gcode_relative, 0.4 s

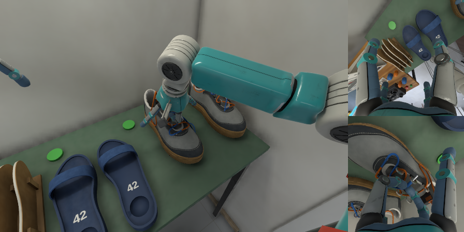R 445 -254 112, 30 -9 -95, 95 -11 30, 1, tips 0 -7 112, 89 0 115, 0 8 112, -86 0 116. L 479 88 312, 0 0 -100, 0 -100 0, 126, tips 0 73 123, 73 0 123, 0 -73 123, -73 0 123. Base. Head -36 44. Camera 142 -48 462, 58 -42 -70, -59 -81 0

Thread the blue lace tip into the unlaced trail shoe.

T1 G91 G1 X1.6 Y6.7 Z-4.4 A-0.4 B0.6 C1.6 S0.0
T1 M100 (thumb) 0.0 -2.3 1.3
T1 M100 (index) 1.1 0.0 -1.2
T1 M100 (middle) 0.0 3.2 1.3
T1 M100 (ring) -3.1 0.0 -2.1
